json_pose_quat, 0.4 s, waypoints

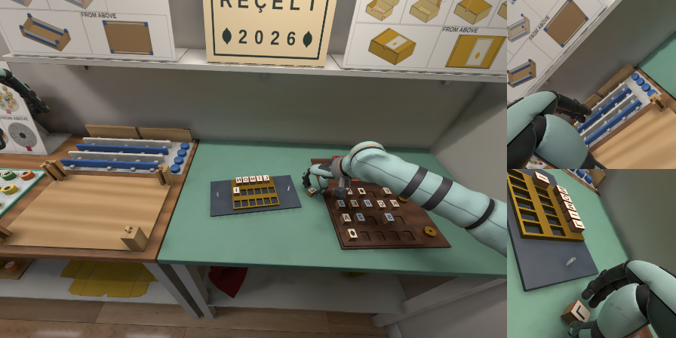R 583 -258 32, 0 0 -100, 86 51 0, 27, tips 13 20 105, 19 60 105, 5 59 105. L 523 303 328, 0 1 -100, -100 0 0, 81, tips 13 10 103, 18 -89 104, 3 -90 105. Base. Camera 207 -12 508, 70 -11 -70, -13 -99 3
{"right": {"position": [0.583, -0.258, 0.032], "rotation": [0.001, 0.496, 0.868, 0.001], "gripper": 0.027, "thumb": [0.013, 0.020, 0.105], "index": [0.019, 0.060, 0.105], "middle": [0.005, 0.059, 0.105]}, "left": {"position": [0.523, 0.303, 0.328], "rotation": [0.001, -0.708, 0.706, 0.003], "gripper": 0.081, "thumb": [0.013, 0.010, 0.103], "index": [0.018, -0.089, 0.104], "middle": [0.003, -0.090, 0.105]}, "base": [0.000, 0.000, 0.000]}

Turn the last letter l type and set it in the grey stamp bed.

{"right": {"position": [0.584, -0.258, 0.045], "rotation": [0.000, 0.585, 0.811, -0.001], "gripper": 0.029, "thumb": [0.013, 0.019, 0.104], "index": [0.020, 0.060, 0.105], "middle": [0.005, 0.060, 0.105]}}
